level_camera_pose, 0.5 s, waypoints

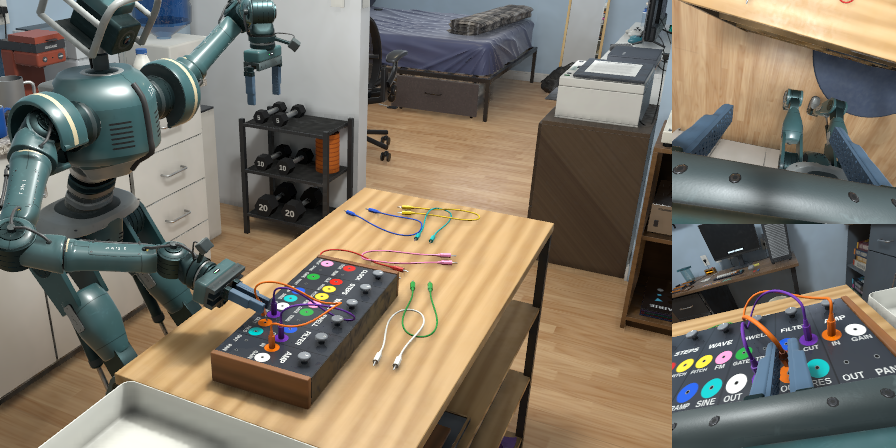R -140 719 1235, 88 24 -41, -42 1 -91, 11. L -182 469 1867, 0 100 0, -45 0 -89, 110. Base. Camera 1621, 0 41 91, 100 -1 0
R465680559588524459458501409011 L455617717500600500455500411110 B500500500

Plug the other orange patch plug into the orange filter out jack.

R465683559588525459458500409000
